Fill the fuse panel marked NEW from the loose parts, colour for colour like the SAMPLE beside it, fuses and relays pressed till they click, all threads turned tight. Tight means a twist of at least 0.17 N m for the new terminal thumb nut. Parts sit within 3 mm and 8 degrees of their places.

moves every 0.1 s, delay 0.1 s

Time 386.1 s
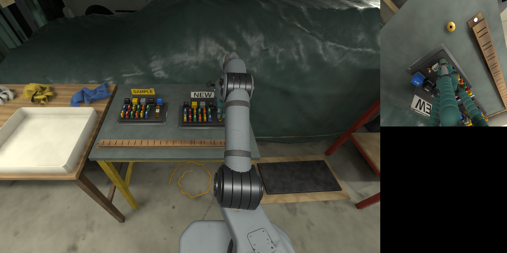C549 R543669421500600500521500402014e537583364 E500549

R500499500500440501500
R500500500500440501500
R500500500499440501500
R500500500499440501500
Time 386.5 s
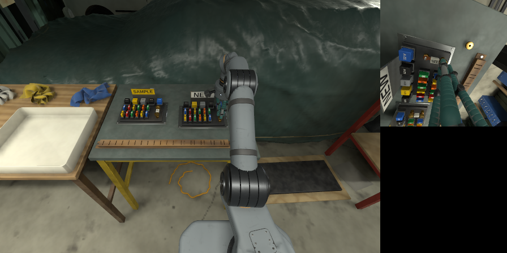C549 R543669421500600500589500455014e539581364 E500549

R500500500500440501500
R500500500500440502500
R500500500500439501500
R501500500500440501500
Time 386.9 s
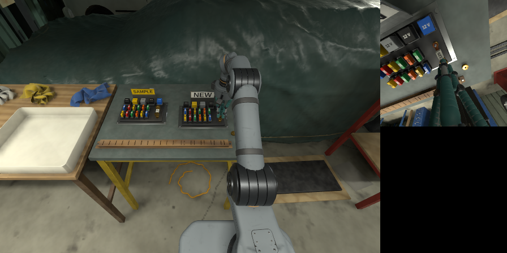C549 R543668421500600500591500542014e541580364 E500549

R500500500499440501500
R500500500499440501500
R500501500500439501500
R500500500500441501500
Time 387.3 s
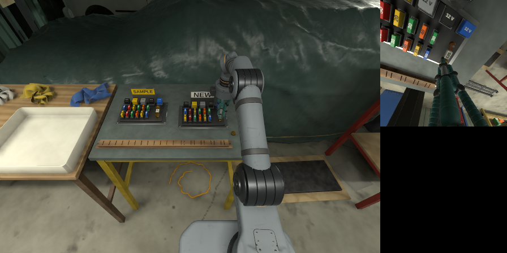C549 R543668421500600499524501597014e543581365 E500549

R500504500500458501500
R500509500
R500509500500514500500
R500505500500541499500
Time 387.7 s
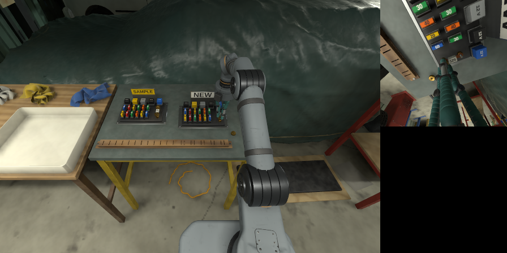C549 R543670421500600499465500594014e545582365 E500549

R500505500500556499500
R500505500499562499500
R500505500499562500500
R501505499499562500500
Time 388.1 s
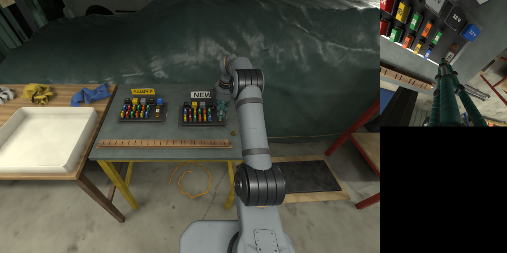C549 R543670422500600500535500594013e543581365 E500549

R501505499499562499500
R501505499499562499500e491503500
R501505499499561499500
R501505499499561499500
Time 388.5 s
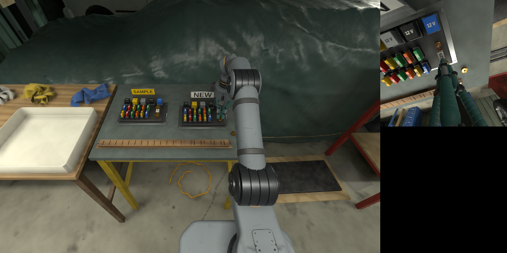C549 R543670422500600500595500531014e541581365 E500549

R501505498499562499500
R501505498499562499500
R501505498499561499500
R500505498499561499500
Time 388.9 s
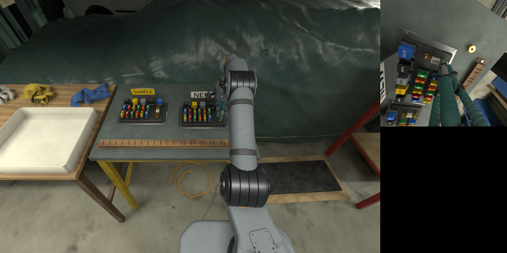C549 R543670422500600500583500445014e539583365 E500549

R500505498499562499500
R500505498499562499500
R500505498499562500500
R501505498499561500500
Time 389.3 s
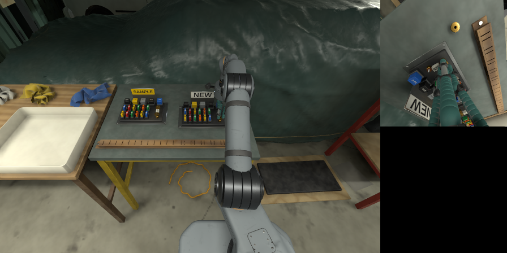C549 R543670422500600500509500400014e537585364 E500549

R501505498499562499500
R501505498499562499500
R500505498499562499500e495514500
R500505498498561499500
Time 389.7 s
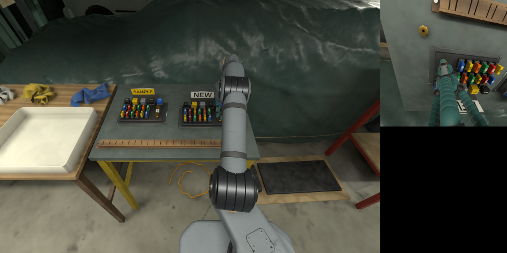C549 R543670422500600501428500431014e535587364 E500549

R500505498499543500500
R500505498499520500500
hold
hold
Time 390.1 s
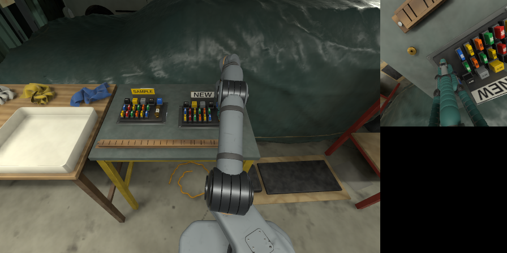C549 R543670422500600501401500484014e534590364 E500549

R500500498
R500496498499496500500
R500495500500476500500
R500497500500453501500
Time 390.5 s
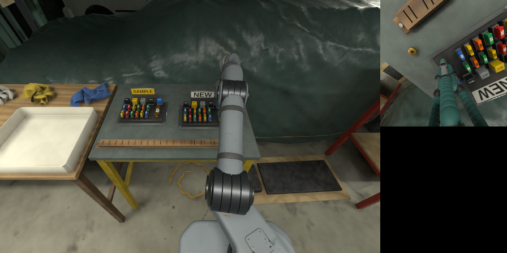C549 R543669421500600500402500483014e534589363 E500549

R500499500500442501500
R501500500500440501500
R500500500500440501500
R500500500500440501500
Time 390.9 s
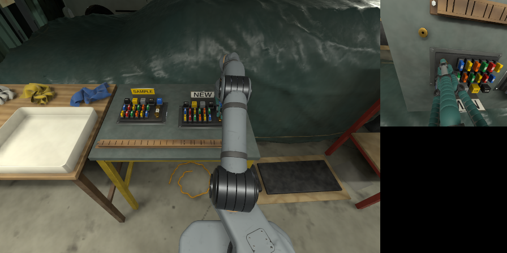C549 R543669421500600500442500418014e536585363 E500549

R500500500500440501500
R500500500500440501500
R500500500500440501500
R500499500500440501500
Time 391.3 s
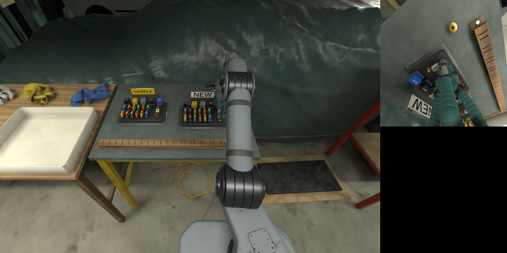C549 R543669421500600500528499404014e538583364 E500549

R500500500500440501500
R500500500500440501500
R500500500500440501500
R500500500499440501500
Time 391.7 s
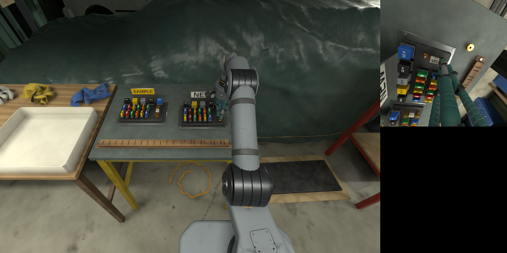C549 R543669421500600500592500462014e540581364 E500549

R500500500499441501500
R500500500500440501500
R500500500500440501500
R500500500500440501500
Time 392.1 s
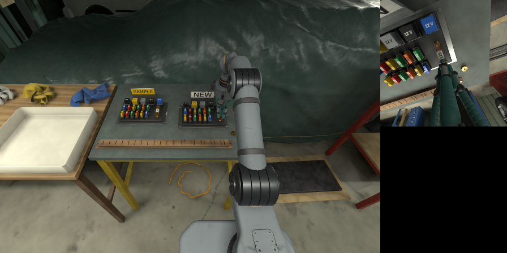C549 R543669421500600500588500548014e542580364 E500549

R501500500499440501500
R501500500499440501500
R500500500500440501500
R499501500500444501500
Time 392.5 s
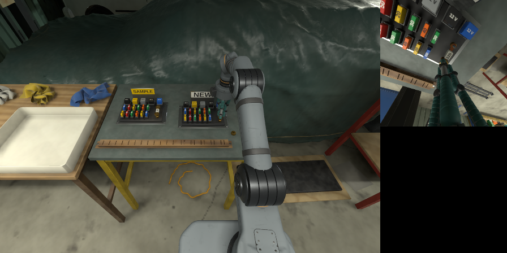C549 R543669421500600499518501598014e544581364 E500549

R500506500500464501500
R500510500500491500500
R500508500500523500500
R500506500500547499500
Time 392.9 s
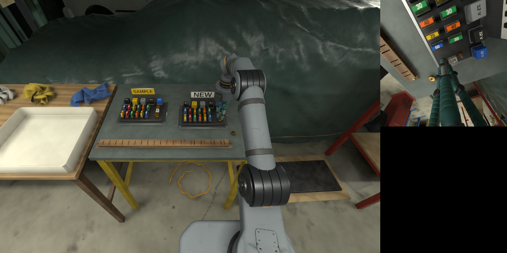C549 R543670421500600500466500594014e545581365 E500549

R500506500499559499500
R500506500499562499500
R500506500499562500500
R501506500499561500500
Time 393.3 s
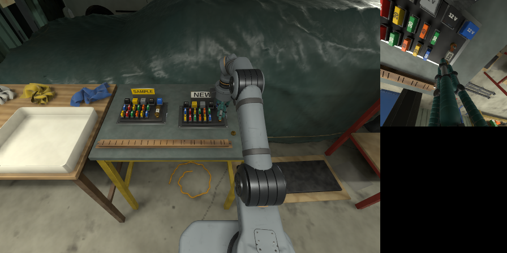C549 R543670421500600500542500591014e543581365 E500549

R501506500499562499500
R501506499499562499500
R501506499499562499500
R501506499499561499500e492504500
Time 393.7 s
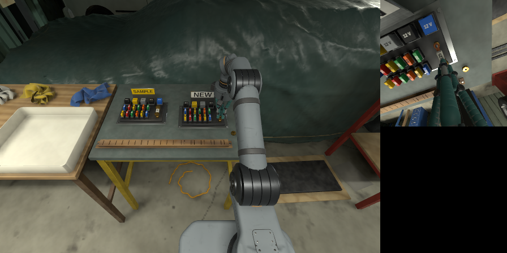C549 R543670422500600500597500524014e542581365 E500549

R501506498499562499500e491505500
R501506498499562499500
R501506498499561499500
R501506498499562499500
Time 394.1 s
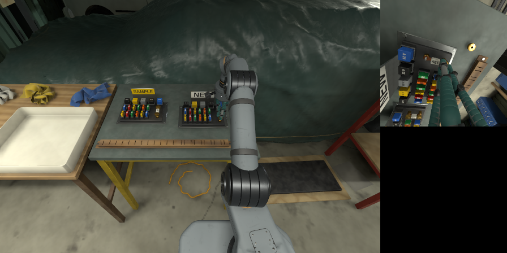C549 R543670422500600500580500440014e539582365 E500549

R500506498499562499500
R500506498499561500500
R500506498499562500500
R499506498499562499500
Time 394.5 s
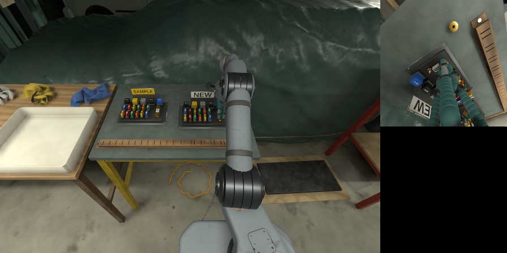C549 R543670422500600501503501400014e537584364 E500549

R499506498498561499500
R499506498499561500500
R500507498499562499500
R500507498499558499500
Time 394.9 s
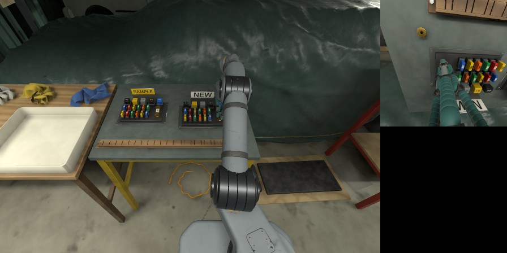C549 R543670422500600501424500435014e536587364 E500549

R499507498498536500500
R499506498498514500500
hold
R499506498499501500500
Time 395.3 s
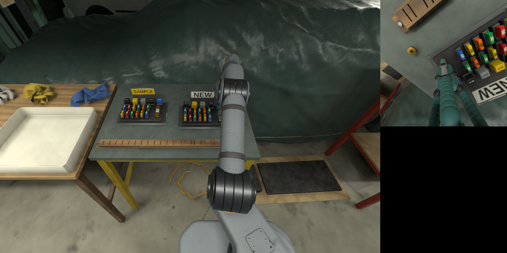C549 R543670422500600500401500484014e535589364 E500549

hold
hold
R499501498
R499496498499497500500
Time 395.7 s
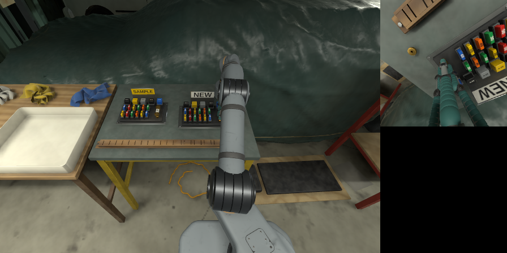C549 R543670422500600500401500485014e535589364 E500549

R500495499499476500500
R500497500500453501500
R501500500500442501500
R500500500500439501500
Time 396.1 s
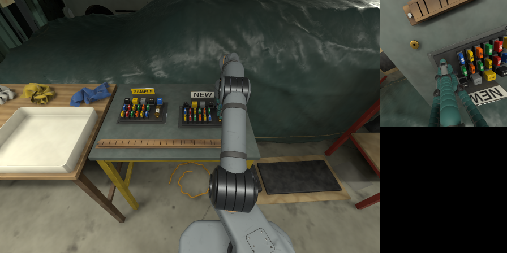C549 R543669421500600499412500452014e536586364 E500549

R499500500500440501500
R500499500500440501500
R501500500500440501500
R500500500500440501500
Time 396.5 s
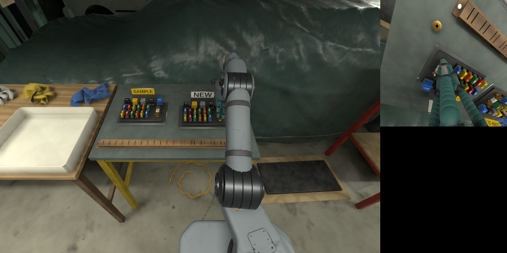C549 R543669421500600499483500401014e537583364 E500549

R500500500500440501500
R500500500500440501500
R500500500500440501500
R500500500500440501500
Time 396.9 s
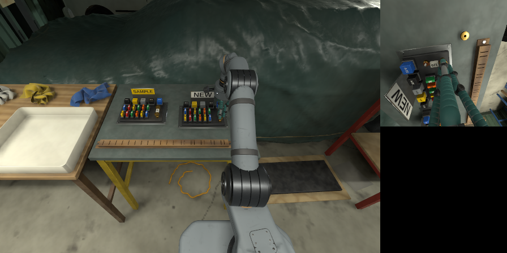C549 R543669421501600500567499425014e539581364 E500549

R500500500499440501500
R500500500499440501500
R501500500500440501500
R501500500500441502500
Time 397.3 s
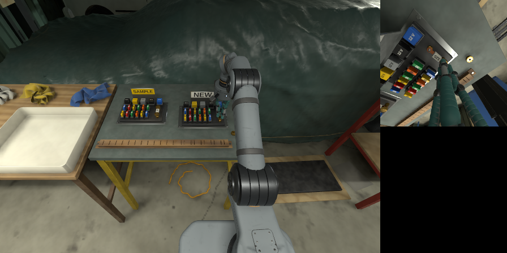C549 R543669421501600499600500506014e541581364 E500549

R500500500499440501500
R500501500500440501500
R499501500500440501500
R501500500500440501500
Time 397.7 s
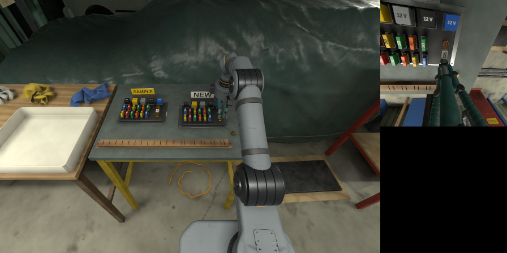C549 R543669421500600500558500581014e543581364 E500549

R500499500500440501500
R500501500500444501500
R500506500500465500500
R500510500500492500500
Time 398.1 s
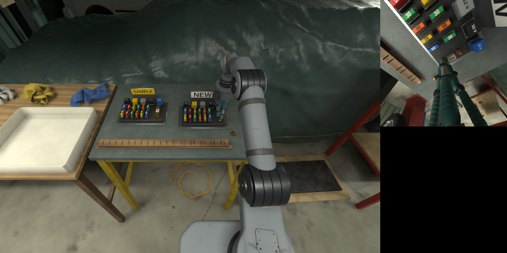C549 R543669421500600500475500597014e545581364 E500549

R500508500500523500500
R500506500499548499500
R500506500499559499500
R500506499499561499500
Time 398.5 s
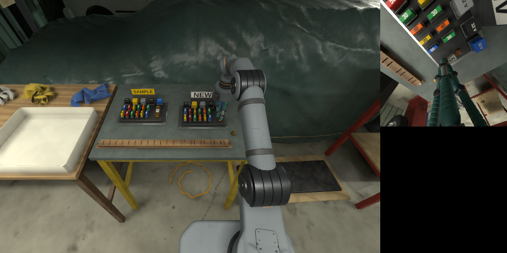C549 R543670422500600500498500600013e544582365 E500549

R501506499499562500500
R501506499499562500500
R501506499499562499500
R501506499499561499500
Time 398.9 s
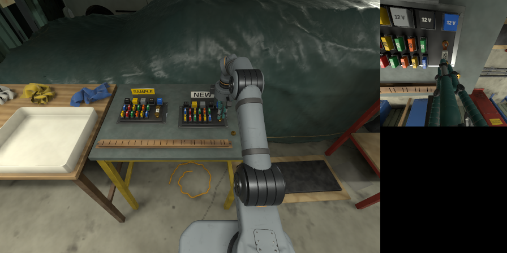C549 R543670422500600500577500564013e543581365 E500549

R501507499499561499500e492503501
R501507499499562499500e492504501
R500507498499562499500e494504500
R501507498499562500500e495505500
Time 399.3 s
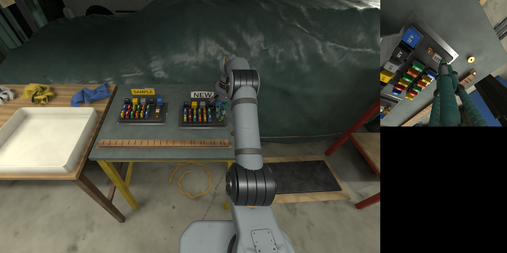C549 R543671422500600500598500480014e541582365 E500549

R500507498499561500500
R500507498499562499500
R500507498499562499500
R500507498499561499500
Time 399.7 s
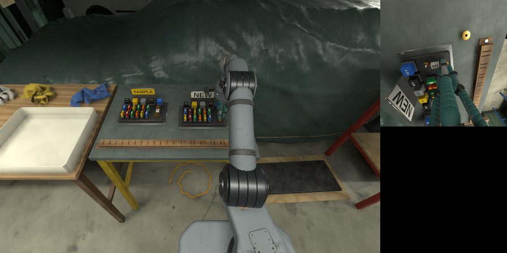C549 R543671422500600501545501411014e538583365 E500549

R500507498498561499500
R499507498498562500500
R499507498499562500500
R499507498499561499500
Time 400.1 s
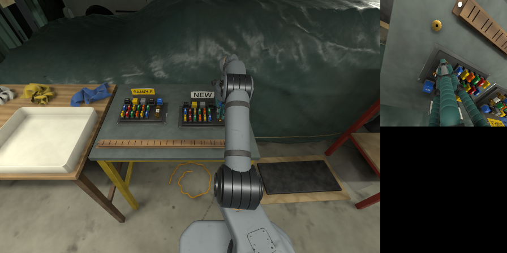C549 R543671422500600500459500409014e537585365 E500549

R499507498499561499500
R499507499499558499500
R499507499499537500500
R499507499499514500500
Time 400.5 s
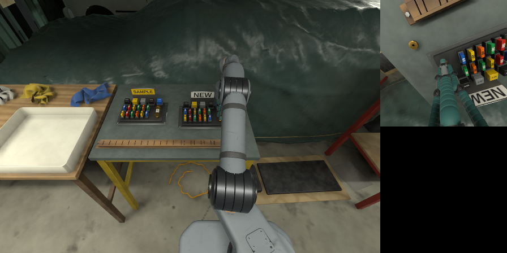C549 R543671422500600501404500473014e535588364 E500549

hold
hold
R499501499
R499496499498496500500
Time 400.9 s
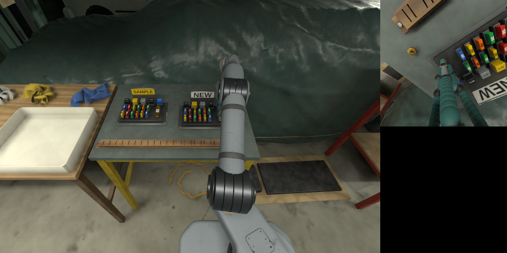C549 R543671422500600501401500485014e535588364 E500549

R499495500499476500500
R500496500500454501500
R500499499500442501500
R500500500500440501500
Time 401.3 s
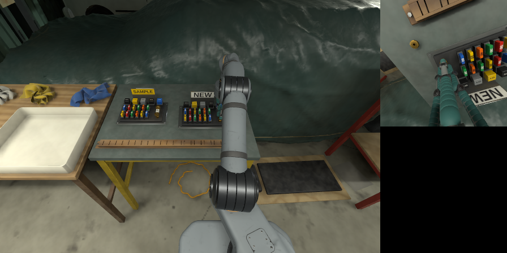C549 R543669421500600499412500452014e536586364 E500549

R500501500500440501500
R501500500500440501500
R500500500500440501500
R500500500500439501500
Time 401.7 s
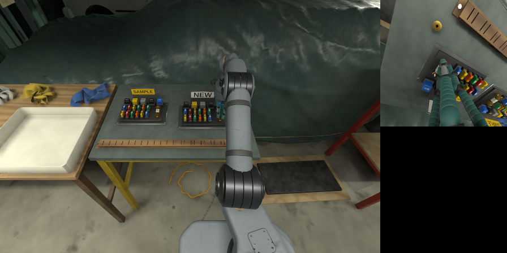C549 R543670421500600500483500401014e537583364 E500549

R500500500500440501500
R500500500499440501500
R500500500499440501500
R500500500500440502500
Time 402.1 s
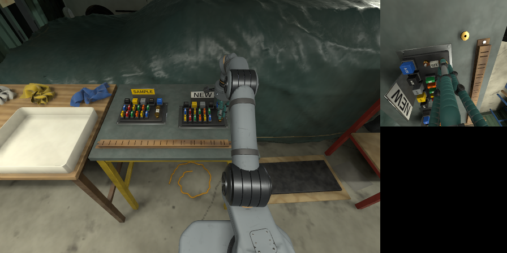C549 R543669421501600500567499425014e539581364 E500549

R500500500500439502500
R501500500500440501500
R500500500500440501500
R500500500500440501500
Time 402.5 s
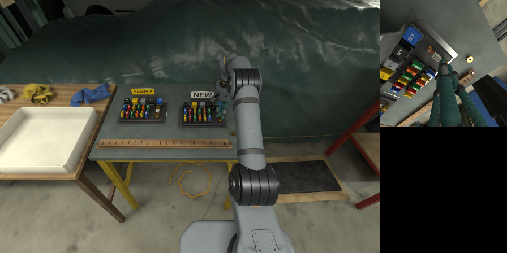C549 R543669421500600500600500505014e542581365 E500549

R500500500500440501500
R500500500500440501500
R500500500500439501500
R500500500500440501500
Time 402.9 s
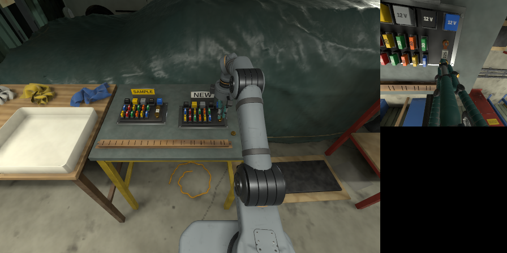C549 R543669421500600500558500581014e544581364 E500549

R500500500500441500500
R500501500500444500500
R500506500499464500500
R501510500499491500500
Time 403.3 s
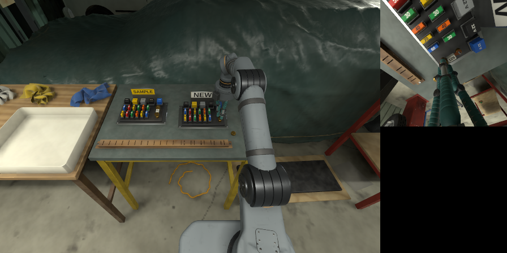C549 R543669421500600500475500597014e545581364 E500549

R500508500500523500500
R500506500500548500500
R500506500500559499500
R500506500499562499500
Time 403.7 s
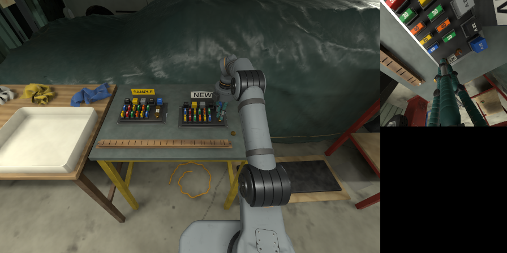C549 R543671422500600500498500600014e545582365 E500549

R501506500499562499500
R501506500499561500500
R501506499499562500500
R501506499499562499500
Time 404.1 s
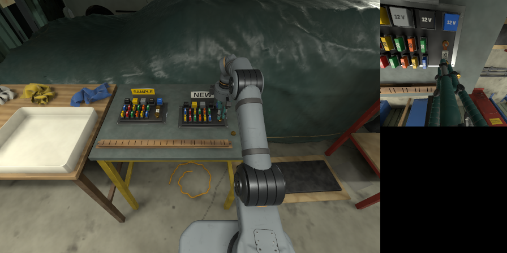C549 R543671422500600500577500564014e543581365 E500549

R501506499499562499500
R501506499499561499500
R501506498499562499500
R501506498499562499500
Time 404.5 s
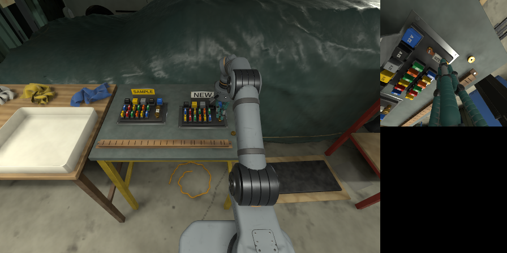C549 R543671422500600500598500480014e542581365 E500549

R501506498499561500500e493506500
R501506498499562500500e493507500
R500506498499561499500
R500506498499562499500
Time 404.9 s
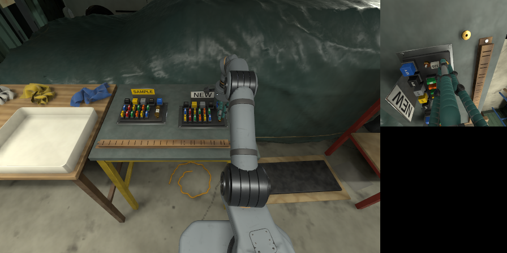C549 R543671422499600501546501411014e539583365 E500549

R500506498499562499500
R499506498499561499500
R499506498499561499500
R499506498499562500500
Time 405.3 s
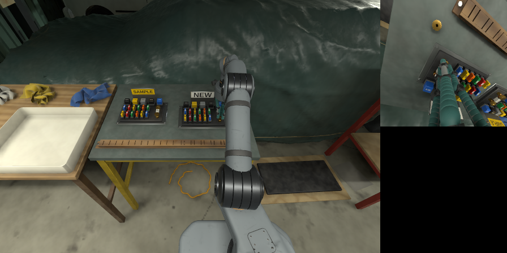C549 R543671422500600501459501409014e537584364 E500549

R499507498499561500500
R499507498499557500500
R499506499498537500500
hold
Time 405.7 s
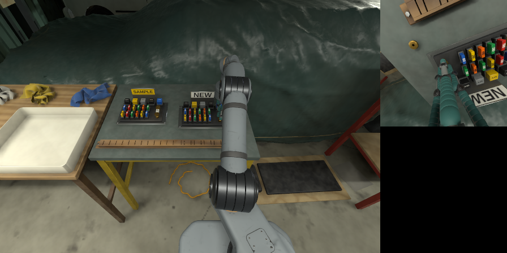C549 R543671422500600501404500473014e535587364 E500549

R499506499499503500500
hold
hold
R499501499
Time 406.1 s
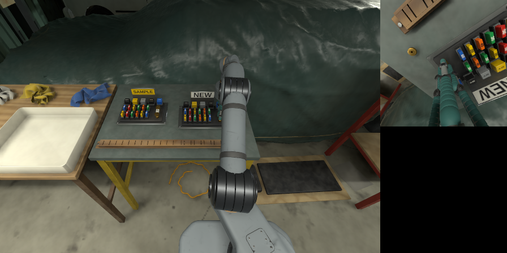C549 R543671422500600501401500485014e535588364 E500549

R499497499499496500500
R499496499499476500500
R499497499500453501500
R500499500500442501500
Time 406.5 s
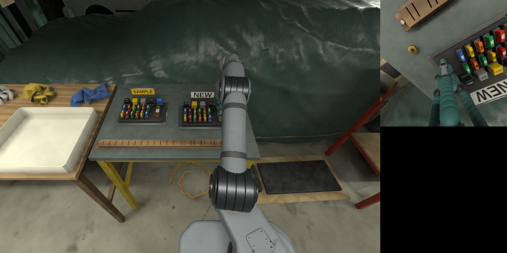C549 R543670421500600499404500470014e536586364 E500549

R501500501500440501500
R500500501500440501500
R500500500500440501500
R500500499500440501500
